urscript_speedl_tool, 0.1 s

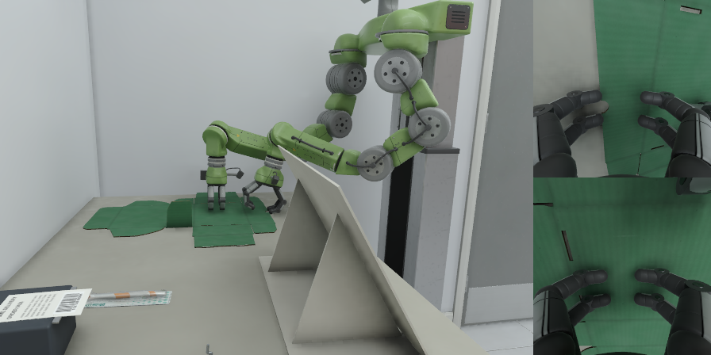R -166 367 1268, -3 100 -1, 17 0 -99, 32, tips 18 -25 127, 18 23 127, -18 23 128, -18 -23 128. L -17 357 1229, -26 96 -5, -95 -27 -16, 47, tips 18 30 130, 18 -33 131, -18 -33 131, -18 30 130. Base. Camera 364, 0 20 98, 100 -1 0

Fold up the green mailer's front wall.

speedl(in_tool([0.000, 0.000, 0.000, 0.00, 0.00, 0.00]), a=5) # right
rq_move(178) # right
set_thumb([0.000, 0.000, 0.000]) # right
set_index([0.000, 0.000, 0.000]) # right
set_middle([0.000, 0.000, 0.000]) # right
set_ring([0.000, 0.000, 0.000]) # right
speedl(in_tool([0.000, 0.006, -0.023, 0.00, 0.00, 0.00]), a=5) # left
rq_move(190) # left
set_thumb([0.000, 0.000, 0.000]) # left
set_index([0.000, 0.012, -0.006]) # left
set_middle([0.000, 0.012, -0.006]) # left
set_ring([0.000, 0.000, 0.000]) # left
set_base([0.000, 0.000, 0.00])
